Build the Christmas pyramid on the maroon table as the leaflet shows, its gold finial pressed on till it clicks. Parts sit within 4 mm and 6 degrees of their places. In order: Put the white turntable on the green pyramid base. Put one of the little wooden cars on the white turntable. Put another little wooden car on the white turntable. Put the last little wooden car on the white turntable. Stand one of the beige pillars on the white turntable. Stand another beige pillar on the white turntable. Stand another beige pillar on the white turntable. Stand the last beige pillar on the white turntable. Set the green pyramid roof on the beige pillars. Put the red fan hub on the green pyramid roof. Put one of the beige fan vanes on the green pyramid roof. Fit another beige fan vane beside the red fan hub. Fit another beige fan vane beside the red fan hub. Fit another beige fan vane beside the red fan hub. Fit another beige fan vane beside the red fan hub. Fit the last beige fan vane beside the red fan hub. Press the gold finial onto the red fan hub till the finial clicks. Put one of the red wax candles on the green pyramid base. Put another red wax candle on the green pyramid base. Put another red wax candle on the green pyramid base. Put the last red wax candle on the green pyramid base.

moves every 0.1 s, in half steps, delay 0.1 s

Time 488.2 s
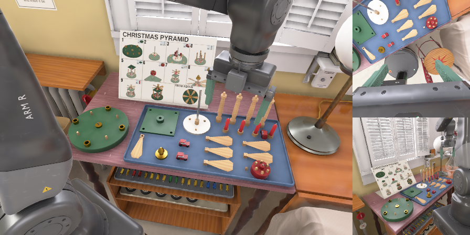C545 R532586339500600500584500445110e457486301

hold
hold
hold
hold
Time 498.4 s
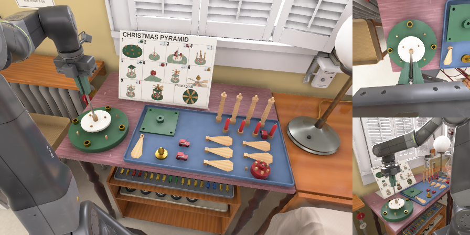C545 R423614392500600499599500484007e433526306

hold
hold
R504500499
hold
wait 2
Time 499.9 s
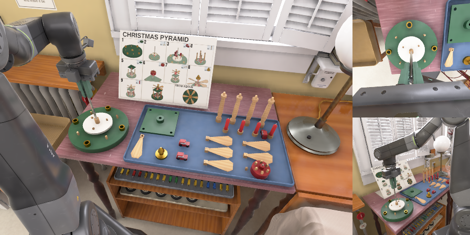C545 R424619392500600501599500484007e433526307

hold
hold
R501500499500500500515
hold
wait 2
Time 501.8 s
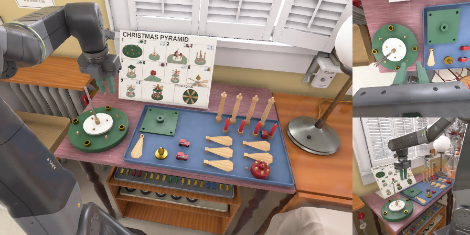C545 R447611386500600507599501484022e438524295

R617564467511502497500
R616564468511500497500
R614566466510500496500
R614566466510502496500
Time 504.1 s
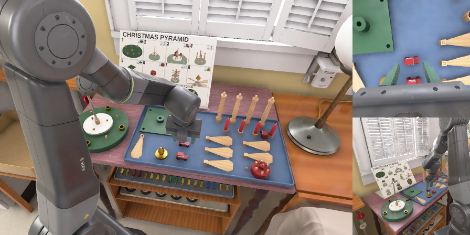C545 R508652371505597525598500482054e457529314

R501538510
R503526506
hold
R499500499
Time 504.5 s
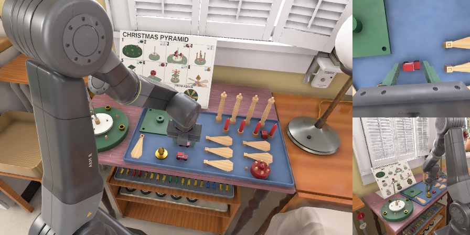C545 R508659373504597525598501482054e460531319

R499498499501500499481
hold
hold
hold
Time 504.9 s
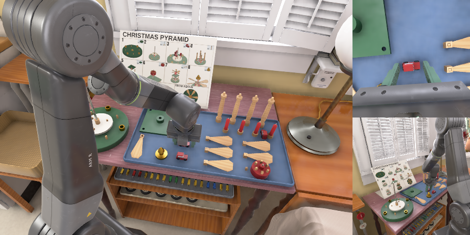C545 R508659373505596526598500482054e460531319

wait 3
R499500499500500500495
hold
hold
R494480500
R487462501
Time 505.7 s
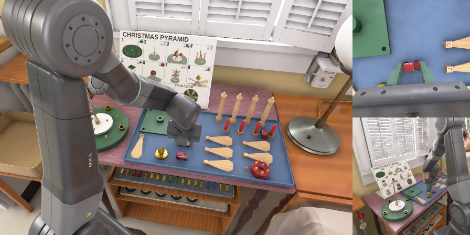C545 R508659373505596526598500482039e460531319

R457456504
R426462509
R399470510
R385476512
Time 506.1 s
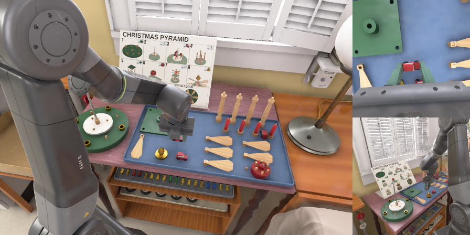C545 R500651374505596526598500482039e452528312

R378480513
R377480512
R377482512500498503500
R377484512
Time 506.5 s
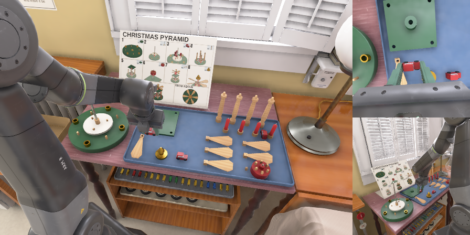C545 R477647376505596526598499482039e442525302

R377484512
R377484512
R377486512
R379490515503498503500
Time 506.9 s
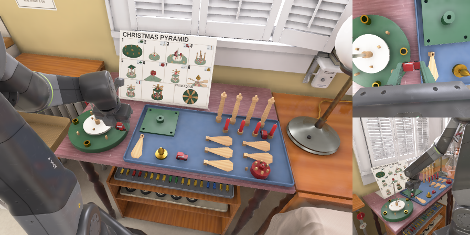C545 R448643379505596526598500482039e438524296

R393498518
R412510520501500501500
R446524515
R477532508499500501500
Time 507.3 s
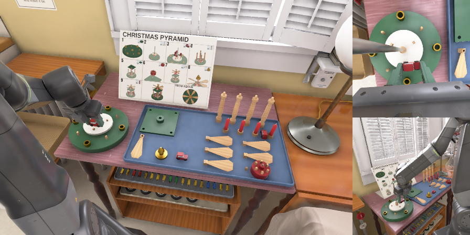C545 R427642382504596527598500483039e434525299

R496522501
hold
hold
hold
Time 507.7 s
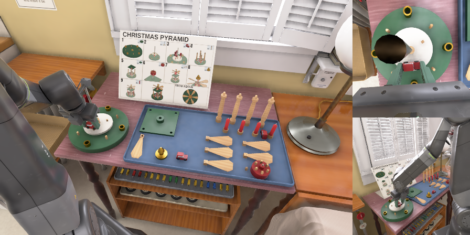C545 R422647384504596526598501482039e431526304

hold
hold
R503500500
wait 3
R501502499
R501506499499500501500
R501508499
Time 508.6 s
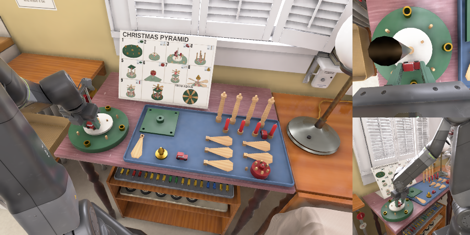C545 R422647384504596526598501482039e431526304

R501508499
R501510499
R500510500
R500508500
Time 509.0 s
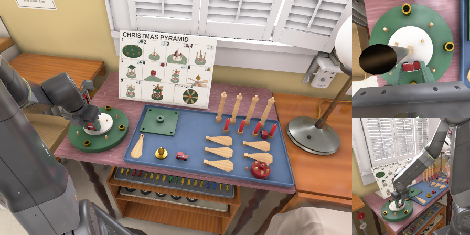C545 R422649383504597526598501482039e431526306

hold
R501500499
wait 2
R501498499500500500510
R500498500500500500508
R500500500
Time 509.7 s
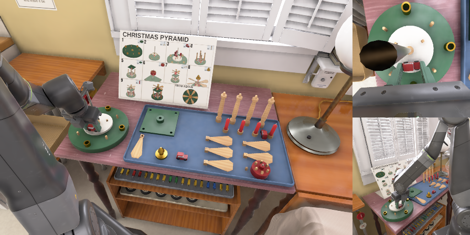C545 R422650383504597526598501482039e430526307

hold
hold
hold
R502488496
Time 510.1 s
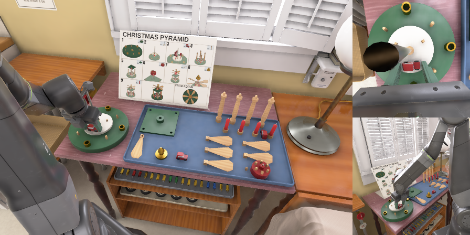C545 R422651384504597526598501482047e430526307

R500466492
R512456483
R536462477
R570476469
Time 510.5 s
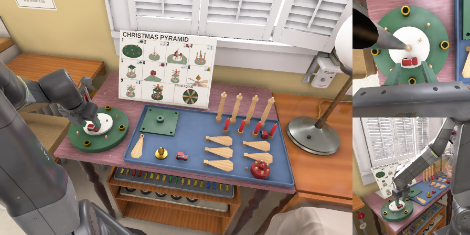C545 R423645382504597526598501483047e433525301

R599486465501498501500
R617496461503498500507
R623502458
R623504458501500499500
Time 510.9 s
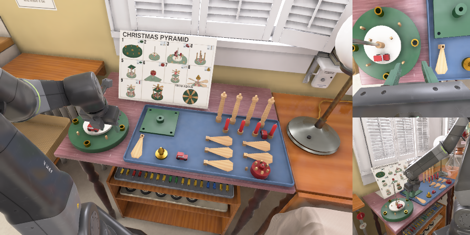C545 R445641374502596527599502484047e438524290

R623506458504500499500
R624506457
R624506457504502496500
R624508457
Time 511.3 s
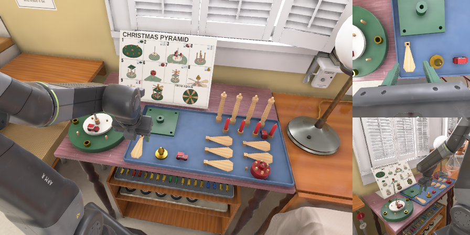C545 R471642364502595530599503484054e439524286

R624510457503502494500
R619516462504502496500
R607522468504502496500
R580530480
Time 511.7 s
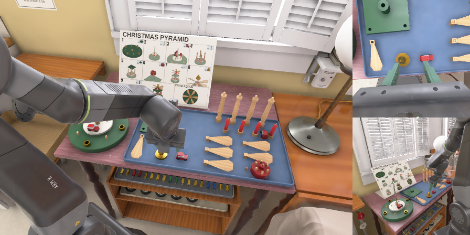C545 R497645356504594533599502483054e442524293

R544538497500500497500
R518532505
R506516503
hold
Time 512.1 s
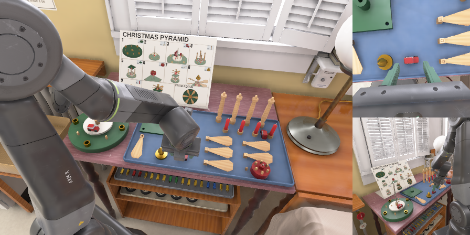C545 R505652355505594534599500483054e451526301

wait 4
R499500501
hold
hold
hold
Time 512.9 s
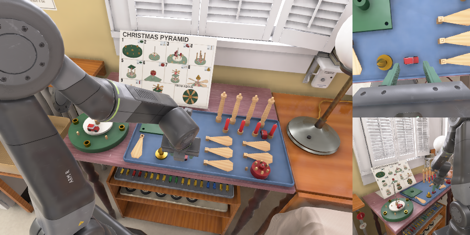C545 R505652355506594534599500483054e452526302

R500508503
R500518506
R500530511
R501536513
R500528508
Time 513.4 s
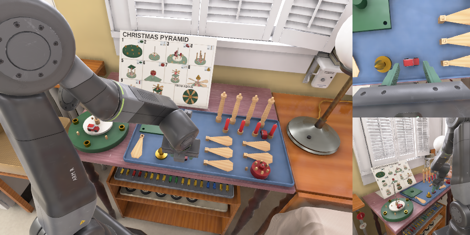C545 R505655356506594534599500483054e455527305

R500510503
hold
R500498500500500500481
hold
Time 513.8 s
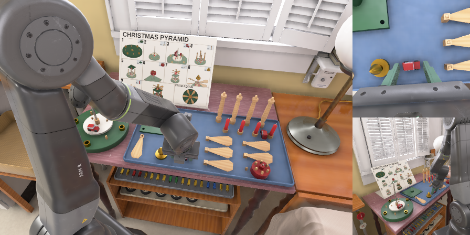C545 R506659358506594534599500483054e457528309

hold
hold
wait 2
R499498499500500500495
hold
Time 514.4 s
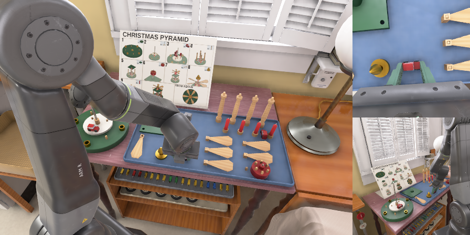C545 R506659358506594534599500483039e457528309

hold
hold
R496474501500502500500
R487448501500508500500
R458428502499524501500
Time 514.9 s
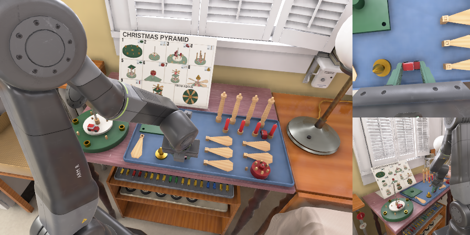C545 R505657358506594533598500482039e456527307

R428424505497540503500
R406440511497546503500
R400464517498546504500
R399480521500546506500
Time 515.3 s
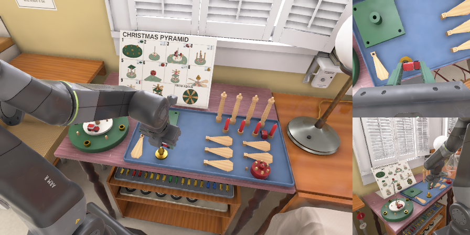C545 R489642360514595529589500455039e440524290

R396488521500548506500
R392492522498548504500
R386494522500550503500
R381494522501552501500
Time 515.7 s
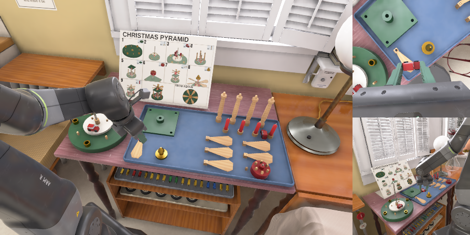C545 R466639364521595522568501427039e439524283

R375496522501554501500
R372496522503556500500
R372496522503558500500
R375496528501560499500
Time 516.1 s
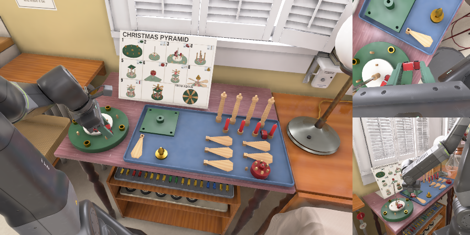C545 R443637368529594515539503408039e438524290

R383500545499564499500
R395504563499570499500
R423510581497574500500
R456514591497576503500
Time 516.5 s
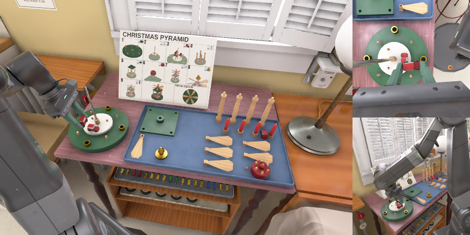C545 R416637380535594498486503401039e425527309

R497524588497574503500
R523532574497564503500
R524540543500542503500
R515540516501518501500
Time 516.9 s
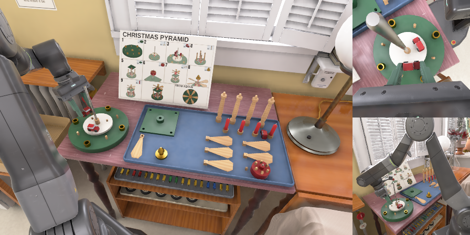C545 R415642398527594479439500421039e417536332

R504524502
R501506499500500500500
hold
hold
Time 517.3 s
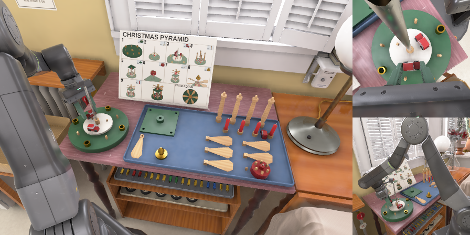C545 R416647398526594478436500423039e417539337

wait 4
R503500497
R503504497503500500500
R502508496
R500508497
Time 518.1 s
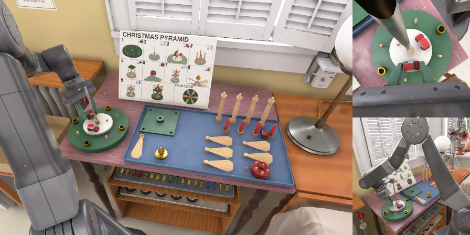C545 R417648398526594479436501423039e417539337

R501510499
R501510499
R501508499
R501504499
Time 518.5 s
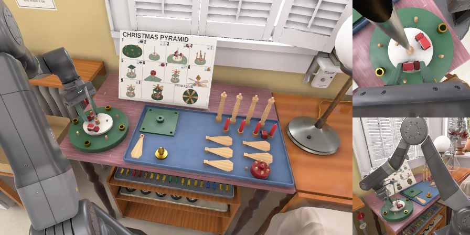C545 R417650398526594479436501423039e416539338

hold
hold
R499498499501500501510
R499498499501500501508
hold
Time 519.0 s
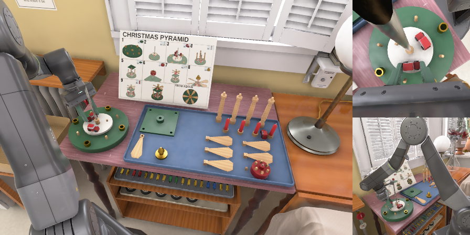C545 R417650398526594479436501423039e416539338

hold
hold
hold
hold
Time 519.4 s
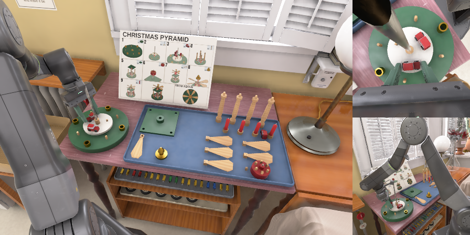C545 R417650398526594479436501423047e416539338

R499486501
R493466507
R507454519499496501500
R534456534496488501500
R572466545493478504500
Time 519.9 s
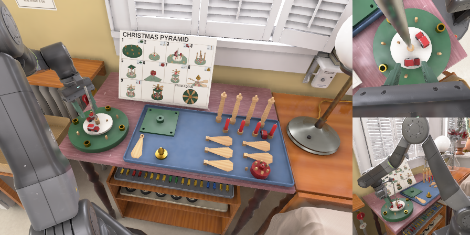C545 R416646399526594479436501423047e417538337

R603478545493468507500
R624486529496462507500
R630492504497458506500
R633494484498454507500
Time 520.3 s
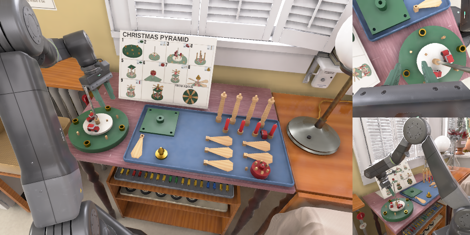C545 R436639409526595480455494411047e425539340

R632496474498452507475
R631496470500454506500
R630496468500454506500
R631496467501452507500
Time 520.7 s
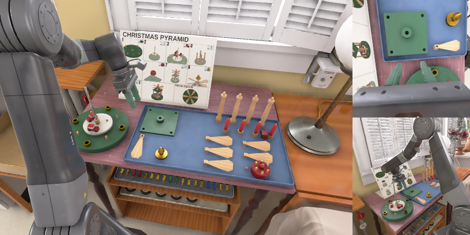C545 R465639405526596488488491401032e437535334

R630496466501452507500
R627496465501454504500
R627498465501454504500
R627498465501452504500
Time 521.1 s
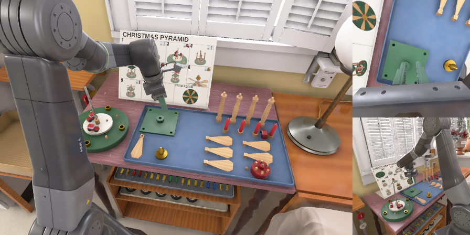C545 R493638398523597497523492403022e448532328

R627498463503452503500
R627498463503454503500
R626498464503454503500
R626498464503452503500
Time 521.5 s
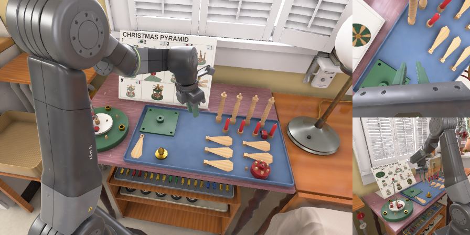C545 R517638392520598506552494415022e459533326

R624498463503452500500
R624502463503452500500
R623504464503452500500
R624510468504452502500
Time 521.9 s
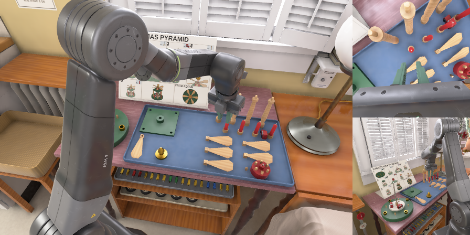C545 R544638384514598514578497438022e474537326

R624518471506452500500
R619530478504456499500
R609540488506460497500
R579546499504470499500
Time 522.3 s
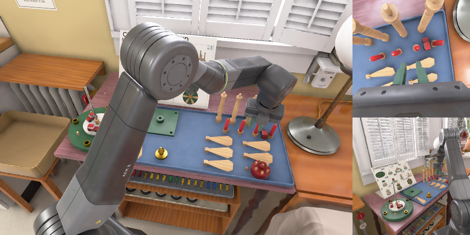C545 R572641377507598521595500469022e494548328

R544544505501482499500
R514530506
R501512504501498499500
hold
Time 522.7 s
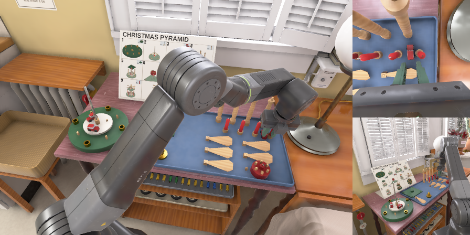C545 R587652377502597524599501488022e505559331

hold
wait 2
R494498500
R493496501
R496496501
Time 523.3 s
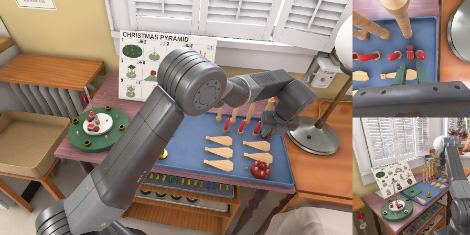C545 R586652378502597524599501488022e505559331

hold
hold
R498504504494502500500
R498512507489504500500
